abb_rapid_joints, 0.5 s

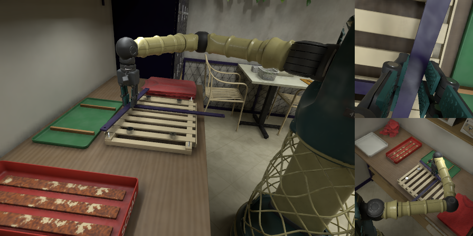R joints 99 92 80 98 89 89 -27, 570 -742 86, -1 0 -100, 56 -83 -1, 25. Torso joints 633. Base. Camera 971 -38 457, -62 -61 -49, -73 68 8
MoveAbsJ [99.1,91.7,79.7,98.5,88.6,89.5,-27.4], vmax, fine, tool0;
g_MoveTo 24.6;
Set_torso [633.0];
Set_base [0.0,0.0,0.0];

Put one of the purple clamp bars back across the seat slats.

MoveAbsJ [99.5,90.6,79.4,96.3,88.5,89.3,-36.4], vmax, fine, tool0;
g_MoveTo 15.8;
Set_base [-0.1,0.0,0.0];
